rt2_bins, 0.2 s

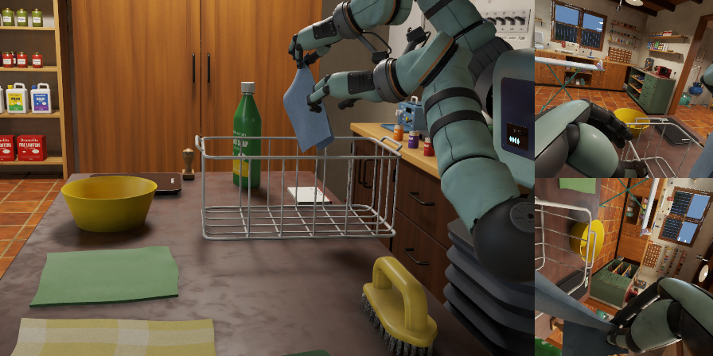R 448 -215 316, 8 -83 -56, 100 9 1, 0, tips 12 31 105, 18 42 105, 3 39 106. L 435 -38 259, 7 -85 -52, -100 -3 -8, 28, tips 13 -19 105, 18 -59 105, 3 -60 105. Camera 690 910 370, -16 -96 -24, -99 15 2

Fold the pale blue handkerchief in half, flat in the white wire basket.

0 128 128 128 128 128 128 255 128 128 128 128 128 128 128 128 128 128 128 128 128 128 128 166 128 128 128 128 128 128 128 128 128
